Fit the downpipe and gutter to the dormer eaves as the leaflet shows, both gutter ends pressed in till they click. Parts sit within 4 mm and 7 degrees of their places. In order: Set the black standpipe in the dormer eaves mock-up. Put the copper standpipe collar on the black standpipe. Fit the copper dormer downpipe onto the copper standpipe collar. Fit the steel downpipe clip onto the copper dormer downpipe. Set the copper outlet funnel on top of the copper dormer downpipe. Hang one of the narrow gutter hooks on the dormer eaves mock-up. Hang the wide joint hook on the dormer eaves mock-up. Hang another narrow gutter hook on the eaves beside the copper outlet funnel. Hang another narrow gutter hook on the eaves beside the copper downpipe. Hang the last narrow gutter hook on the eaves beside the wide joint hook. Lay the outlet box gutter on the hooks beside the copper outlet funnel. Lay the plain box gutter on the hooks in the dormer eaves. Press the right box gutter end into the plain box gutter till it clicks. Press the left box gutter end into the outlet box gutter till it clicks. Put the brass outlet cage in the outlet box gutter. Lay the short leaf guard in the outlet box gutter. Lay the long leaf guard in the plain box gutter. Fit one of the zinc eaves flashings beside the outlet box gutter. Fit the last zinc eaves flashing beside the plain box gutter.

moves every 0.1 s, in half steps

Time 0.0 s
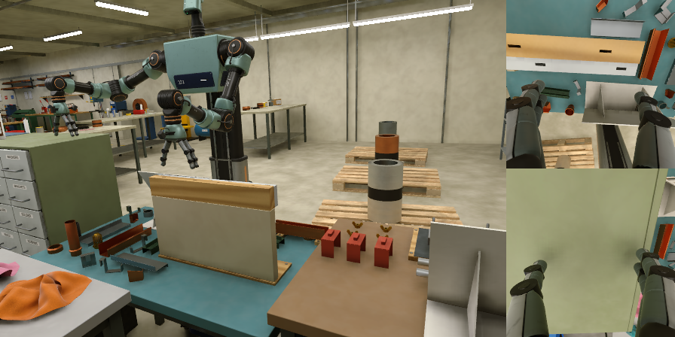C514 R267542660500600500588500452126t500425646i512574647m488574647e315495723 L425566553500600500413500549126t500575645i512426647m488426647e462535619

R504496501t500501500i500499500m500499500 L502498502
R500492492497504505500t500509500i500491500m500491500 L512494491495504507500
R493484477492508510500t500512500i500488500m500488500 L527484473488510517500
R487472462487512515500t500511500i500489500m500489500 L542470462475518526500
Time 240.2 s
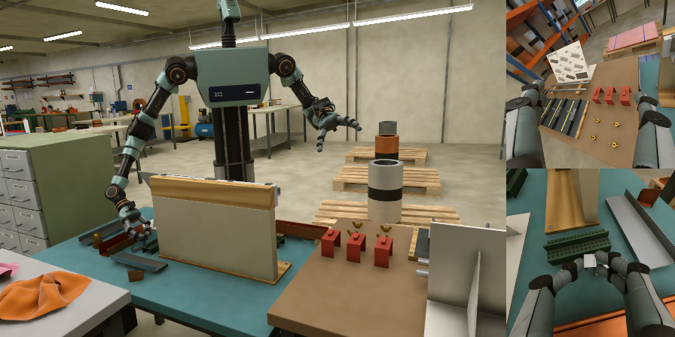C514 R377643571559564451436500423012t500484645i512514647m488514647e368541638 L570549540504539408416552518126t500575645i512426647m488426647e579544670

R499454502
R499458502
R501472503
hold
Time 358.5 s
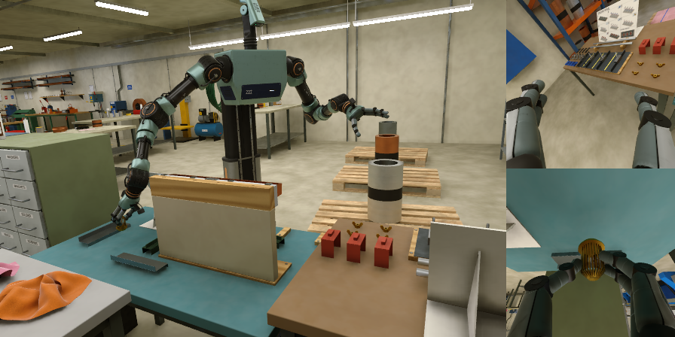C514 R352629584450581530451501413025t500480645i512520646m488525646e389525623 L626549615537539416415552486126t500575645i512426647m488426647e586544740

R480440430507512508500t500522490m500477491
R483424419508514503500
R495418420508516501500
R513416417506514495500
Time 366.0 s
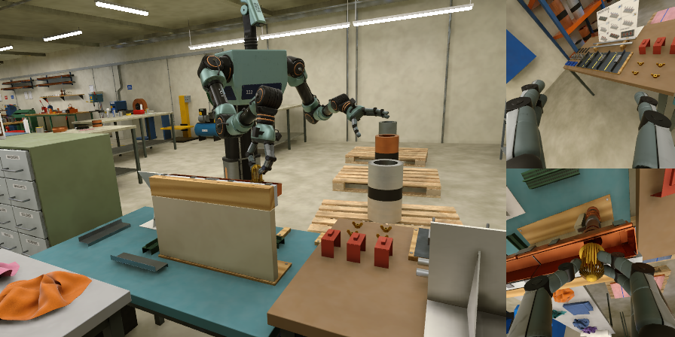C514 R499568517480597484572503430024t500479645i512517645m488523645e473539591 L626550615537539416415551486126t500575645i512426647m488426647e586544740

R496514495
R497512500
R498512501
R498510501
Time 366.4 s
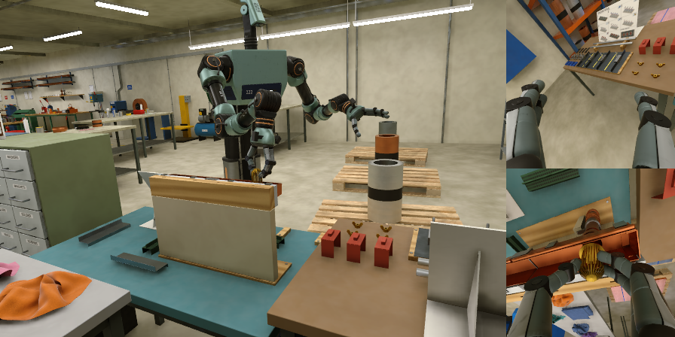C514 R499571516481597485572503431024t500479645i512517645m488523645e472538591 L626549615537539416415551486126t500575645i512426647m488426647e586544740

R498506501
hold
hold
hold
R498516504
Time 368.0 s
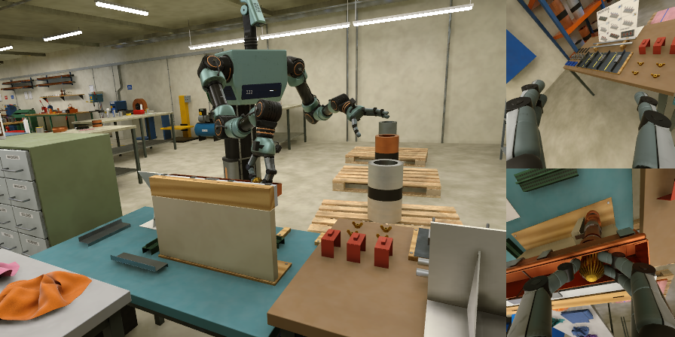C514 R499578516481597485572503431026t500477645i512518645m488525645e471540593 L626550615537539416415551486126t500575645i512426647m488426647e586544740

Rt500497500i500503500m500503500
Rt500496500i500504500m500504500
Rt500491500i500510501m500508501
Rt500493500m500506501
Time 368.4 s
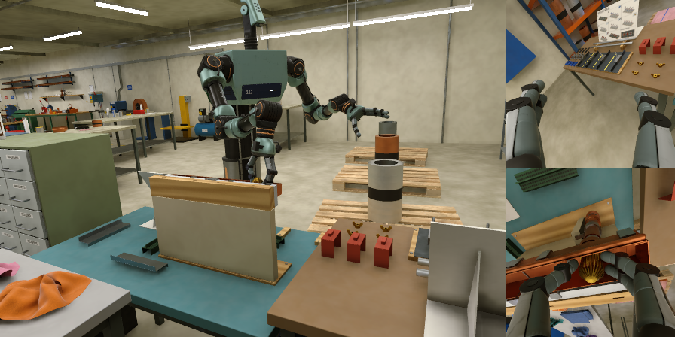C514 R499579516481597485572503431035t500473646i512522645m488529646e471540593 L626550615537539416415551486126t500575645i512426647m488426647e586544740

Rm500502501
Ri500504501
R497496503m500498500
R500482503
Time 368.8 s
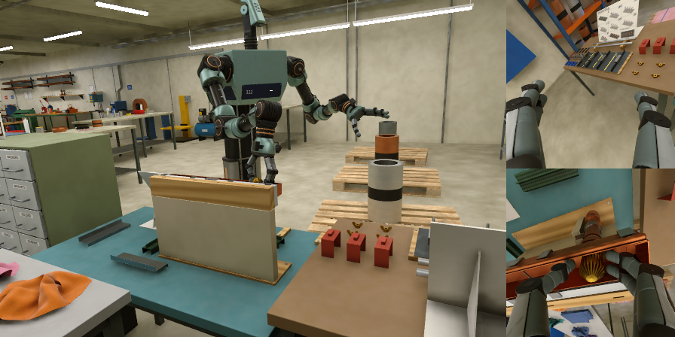C514 R499578517481597485572503431044t500469645i512530647m488531646e471540593 L626550615537539416415552486126t500575645i512426647m488426647e586544740

R501468504
R504456505
R502456506
R501464504
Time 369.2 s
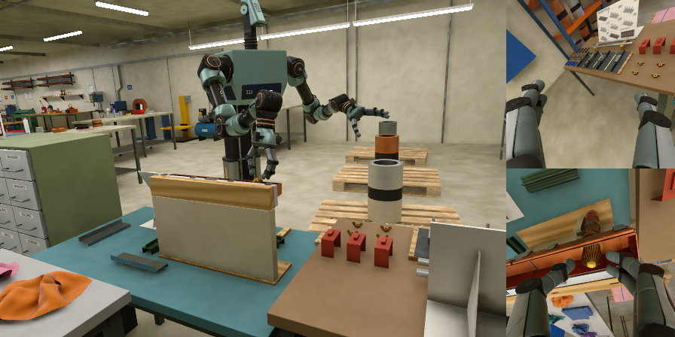C514 R499570517481597485572503431044t500468645i512530647m488530646e472539592 L626550615537539416415552486126t500575645i512426647m488426647e586544740

R500478503
hold
R498496501
hold
hold
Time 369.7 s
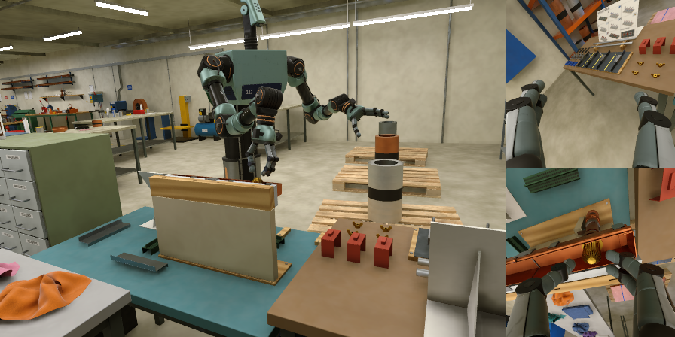C514 R500568517481597485572503431044t500468645i512530647m488530646e473538591 L626550615537539416415551486126t500575645i512426647m488426647e586544740

R513484494498494494500t500505500i500495500m500492500
R527468485497488487500m500490500
R537456479494484484500t500505500i500494500m500495500
R538456480493482482500t500505500i500494500m500495500
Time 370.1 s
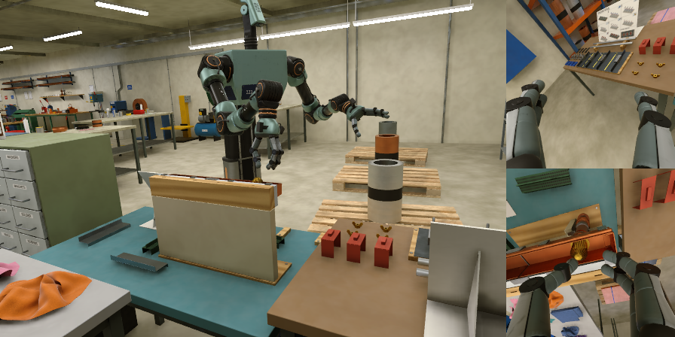C514 R505563514489598482577497436034t500473645i512526647m488523646e474536589 L626550615537539416415552486126t500575645i512426647m488426647e586544740

R534460484494484484500t500505500i500495500
R521470490496490490500t500502499i500498499
R509482495498494494500t500510497i500492498m500492498
Rt500503499i500497499m500498499
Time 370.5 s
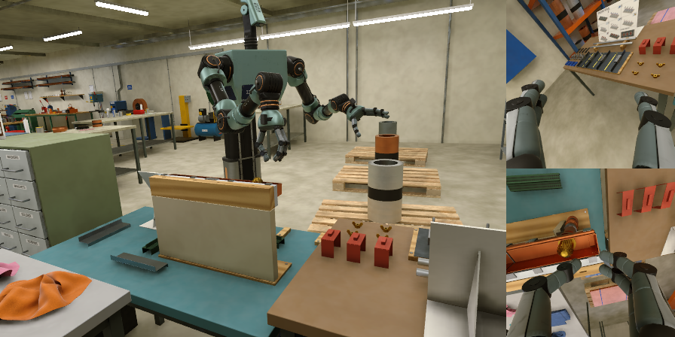C514 R511557512499598478581488443021t500480644i512519646m488518646e475534587 L626550615537539416415551486126t500575645i512426647m488426647e586544740

R498498501t500509498i500493498m500494498
Rt500497502i500503501m500503501
hold
B502501494
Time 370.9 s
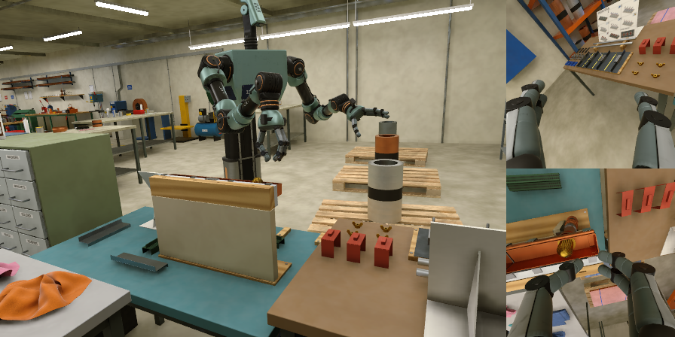C514 R511557512499598478581488443022t500480645i512519646m488519646e475534587 L626550615537539416415551486126t500575645i512426647m488426647e586544740

B505502483
B509503470
B512503458
B515504447
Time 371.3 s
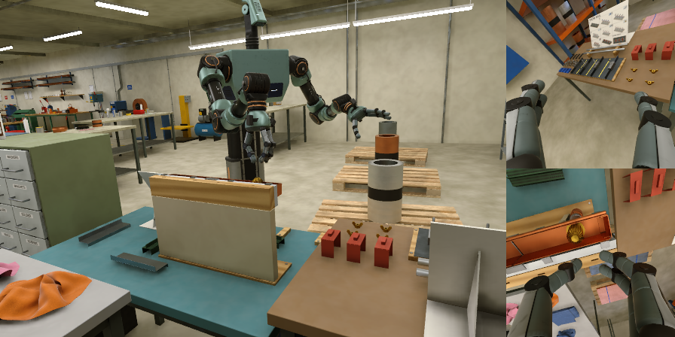C514 R497557508496597478575488435024t500479646i512521646m488520646e470533586 L622550600529539413414551494126t500575645i512426647m488426647e592544730

B518505438
B521505430
B523505424
B523506421
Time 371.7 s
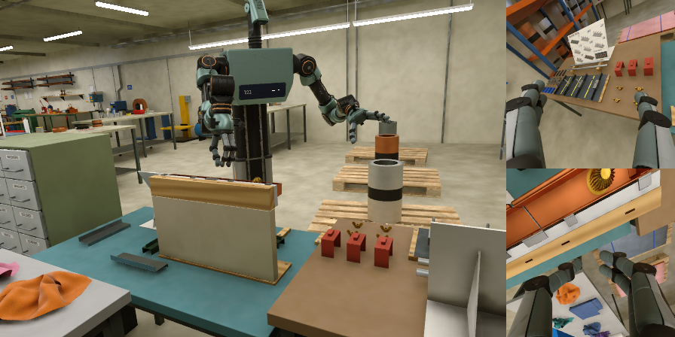C514 R466557505492598479561488421024t500479646i512521646m488520646e456534587 L607550569511539409415551512126t500575645i512426647m488426647e604544704

B524506418
B523506419
B522505424
B521505428
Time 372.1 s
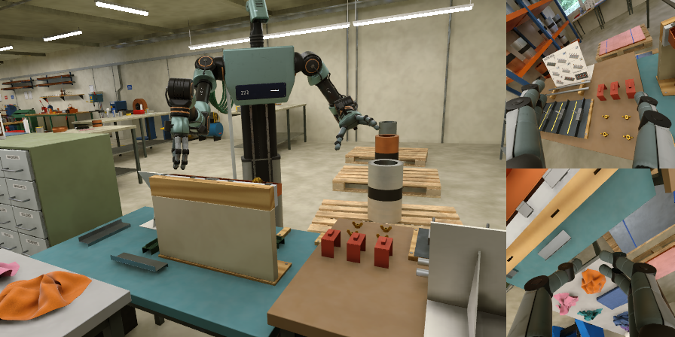C514 R436557508488598481544488411024t500479646i512521646m488520646e440534591 L587550542492539408419551529126t500575645i512426647m488426647e612544671

B520505433
B517505440
B514504450
B511503463
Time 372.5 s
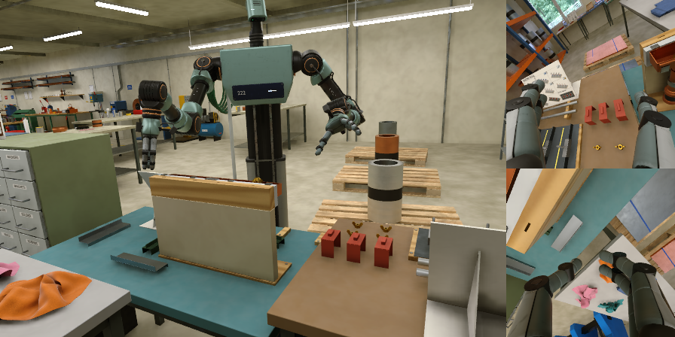C514 R408557516485598484526488404024t500479646i512521646m488520646e430534597 L563550522475539411426551544126t500575645i512426647m488426647e613544646

B508502474
B503501488
hold
hold
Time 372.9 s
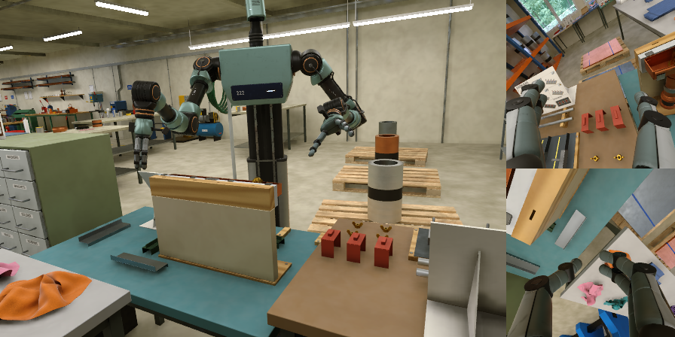C514 R403557518484598484523488403024t500479646i512521646m488520646e427534598 L558549519472539412428552546126t500575645i512426647m488426647e612544639

hold
hold
hold
hold
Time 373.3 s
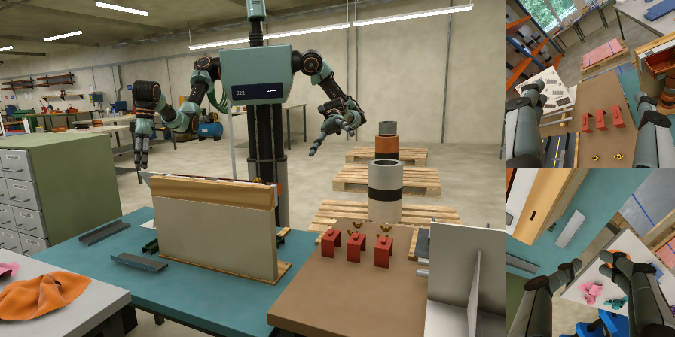C514 R404557518484598484523488403024t500479646i512521646m488520646e427534598 L559550519472539412428551546126t500575645i512426647m488426647e612544639

hold
hold
R499498504
hold
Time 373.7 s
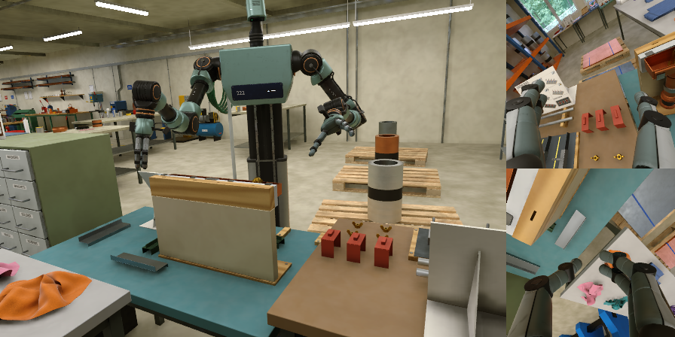C514 R404557518484598484523488403024t500479646i512521646m488520646e427534598 L559549519472539412428551546126t500575645i512426647m488426647e612544639

R496504503500498498500
R484518512505488493500
R471540522510478487500
R455558536511468479500
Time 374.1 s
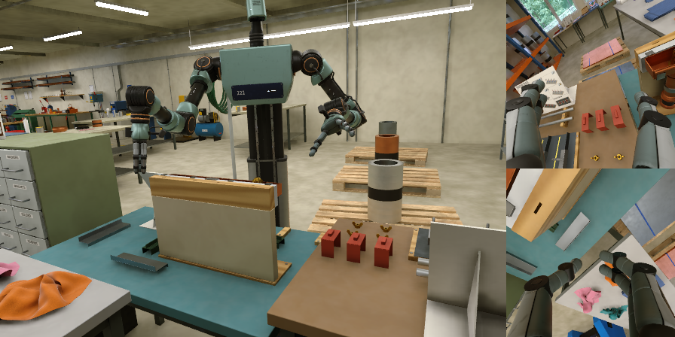C514 R401561520490599487530490405024t500479646i512521646m488520646e423534600 L559550519472539412428551546126t500575645i512426647m488426647e612544639

R441572547509462475500
R436576556506462473500
R440580561504464472500
R445584563497468477500
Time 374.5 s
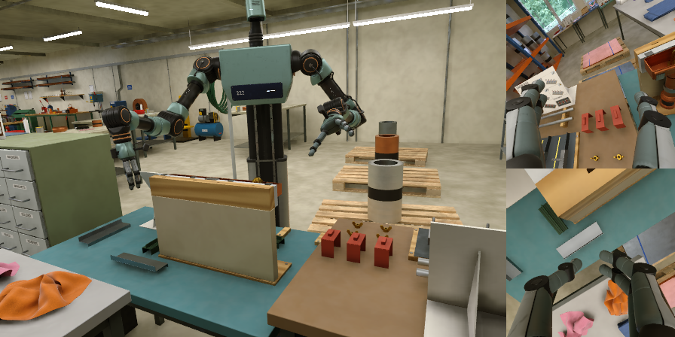C514 R389577530511599493552488416024t500479646i512521646m488520646e409534609 L558549519472539412428552546126t500575645i512426647m488426647e612544639

R451590562492468485500
R459594563489470494500
R470594563488468500500
R481594564487468506500
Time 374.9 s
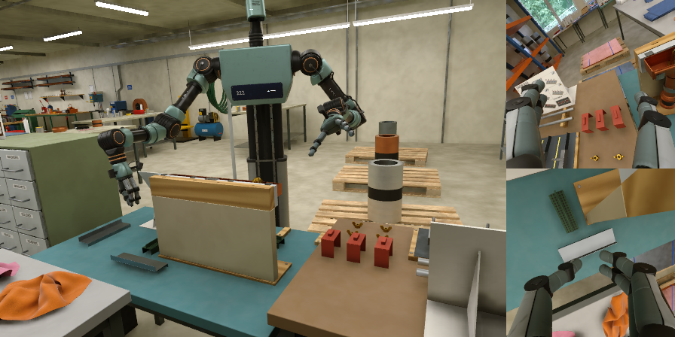C514 R380599544519598489571479433024t500479646i512521646m488520646e402538622 L558549519472539412428552546126t500575645i512426647m488426647e612544639

R492594563489468509500
R508590562493472507500
R524588560497474506500
R539586558501480504500
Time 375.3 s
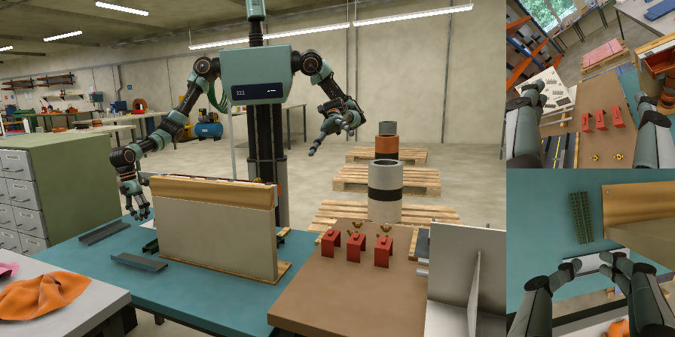C514 R381616556517598489583479448024t500479646i512521646m488520646e403544634 L558549519472539412428552546126t500575645i512426647m488426647e612544639

R544576550501484504500
R543564544502488502500
R537550537502492502500
R525530525502496502500
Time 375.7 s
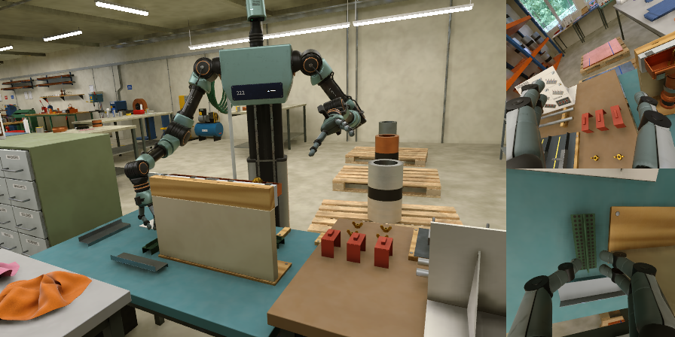C514 R390631565516598492588482456024t500479646i512521646m488520646e409549640 L559549519472539412428552546126t500575645i512426647m488426647e612544639

R514516516
R507508507
hold
hold
R500496502
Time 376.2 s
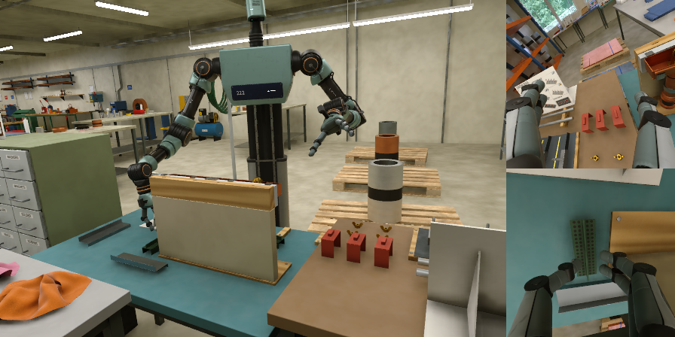C514 R391633567515598492588483456024t500479646i512521646m488520646e411550641 L559550519472539412428552546126t500575645i512426647m488426647e612544639

hold
hold
hold
R498516502t500504500i500495500m500496500
